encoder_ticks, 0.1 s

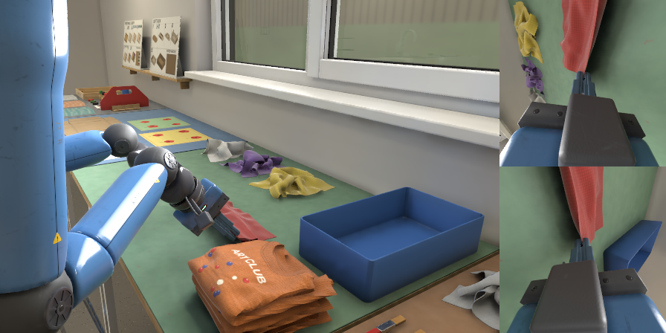R joints -44 -18 122 -29 -73 -45, 403 -45 821, 67 1 -74, 74 0 67, 2. L joints -12 -29 129 -9 -59 -77, 404 179 821, 67 0 -74, -74 0 -67, 3. Torso joints 638. Base. Camera 41 -688 1209, 51 80 -32, 84 -54 0
1545,1848,3435,1722,1212,1533,2,1914,1723,3516,1945,1374,1178,3,638,0,0,2048

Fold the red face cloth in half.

1514,1825,3431,1703,1220,1575,1,1899,1690,3511,1929,1409,1202,4,638,0,0,2048
